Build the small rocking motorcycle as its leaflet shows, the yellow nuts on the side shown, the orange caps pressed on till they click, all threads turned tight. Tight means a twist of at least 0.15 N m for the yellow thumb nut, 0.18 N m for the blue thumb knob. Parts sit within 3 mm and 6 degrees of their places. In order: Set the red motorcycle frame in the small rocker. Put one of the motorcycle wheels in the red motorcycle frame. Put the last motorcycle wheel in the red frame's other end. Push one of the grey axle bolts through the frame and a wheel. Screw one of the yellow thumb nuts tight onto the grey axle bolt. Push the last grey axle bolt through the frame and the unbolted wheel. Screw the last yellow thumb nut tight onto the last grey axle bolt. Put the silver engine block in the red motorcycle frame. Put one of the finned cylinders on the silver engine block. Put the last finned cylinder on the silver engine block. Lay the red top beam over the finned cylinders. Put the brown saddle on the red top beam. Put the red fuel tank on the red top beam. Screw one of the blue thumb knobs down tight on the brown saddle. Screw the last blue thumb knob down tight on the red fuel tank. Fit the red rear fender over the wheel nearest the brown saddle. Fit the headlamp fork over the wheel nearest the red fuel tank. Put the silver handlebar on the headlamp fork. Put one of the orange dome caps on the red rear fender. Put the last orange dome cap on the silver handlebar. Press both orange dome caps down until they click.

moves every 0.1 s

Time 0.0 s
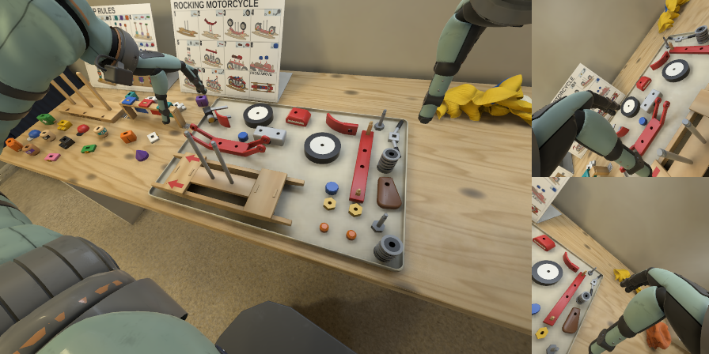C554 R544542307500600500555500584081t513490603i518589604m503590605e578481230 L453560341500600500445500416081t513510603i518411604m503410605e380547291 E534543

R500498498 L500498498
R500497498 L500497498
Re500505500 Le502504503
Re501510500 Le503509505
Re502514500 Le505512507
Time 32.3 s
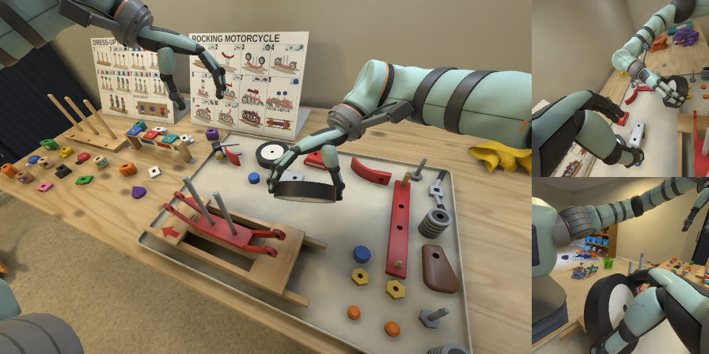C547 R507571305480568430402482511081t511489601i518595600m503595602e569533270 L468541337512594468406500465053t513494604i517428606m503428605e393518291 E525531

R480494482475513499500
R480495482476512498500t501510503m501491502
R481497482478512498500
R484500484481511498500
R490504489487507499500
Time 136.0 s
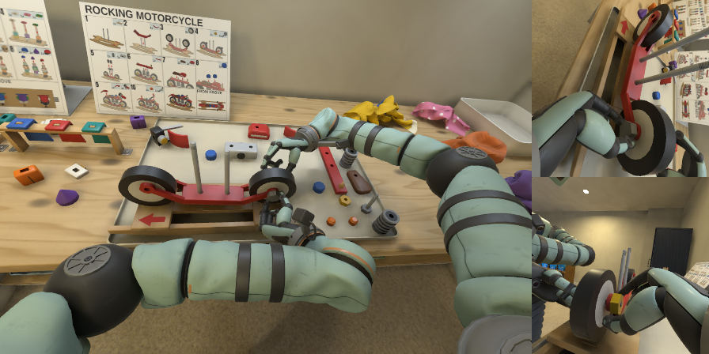C547 R517588334470560426413451496019t513521604i513568606m506536563e589555311 L517589319500505600566425504009t510476604i513447605m505462552e463570268 E475531

R499498498501500494500t500504500 Lt504470487
R498497498501500487500
R497497498501500481500t500503500
R497497498502500476500t500503500
R497497498502500474500
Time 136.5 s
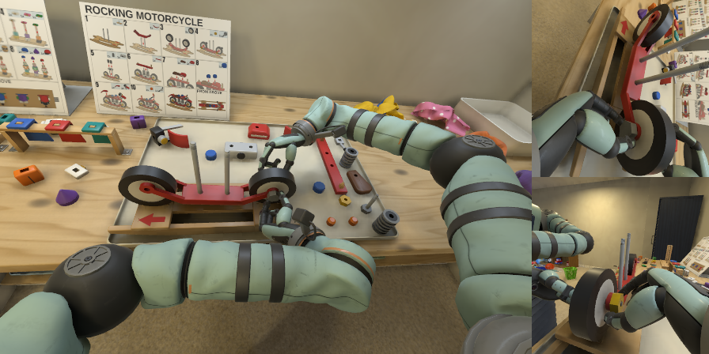C547 R517588333488567427403477495014t513525604i513568606m506536563e587549312 L517589319500505600566425504009t511476604i513447605m505462552e463570268 E475531

R497497499502500474500t499503500
R496498499502499474500t499503500
R496499498502499474500t500504500e477482507
R497501497502500474500t501506498i500492499m500500499 Lt505470487i506530484
R498503496503500473500t503518493i501481497m500500498
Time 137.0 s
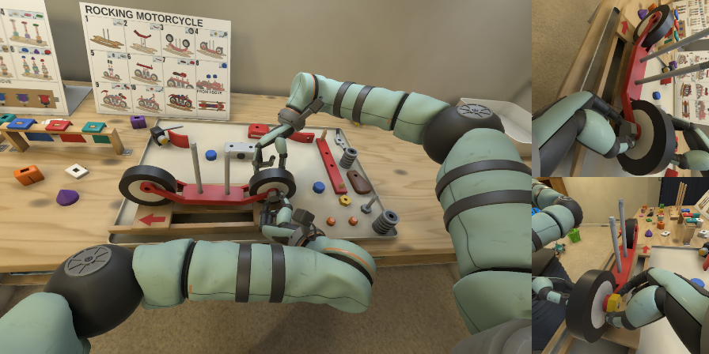C547 R516587334518567428402521495014t512526605i514569605m506536563e578539316 L517589319500505600566425504009t511476604i513447605m505462552e463570268 E475531

R497501497502499473500t504527487i503471493m500500497
R496499497502499473500t504528486i504473492m500500497
R495499497502499474500t504530485i503474491m500500497
R495500496502499474500t505530485m500500497
R496500497502499474500
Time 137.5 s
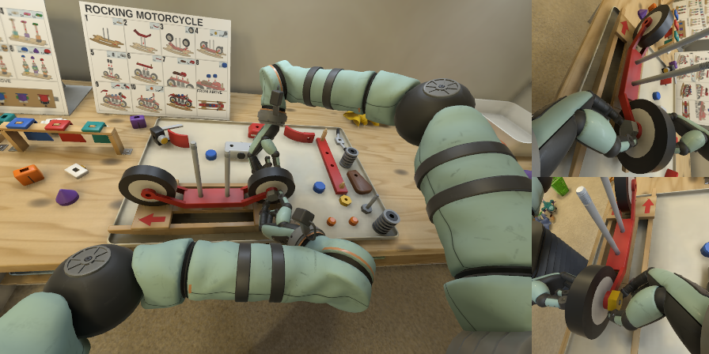C547 R516588334552550431428570497004t511531604i513559604m506536558e563533318 L517589319500505600566425504009t514476604i513447605m505462552e464570268 E475531

R497500497501499474500m500500497
R497501497501499474500
R497501497501499474500
R497501497501499478500m500500498
R497501497501499485500
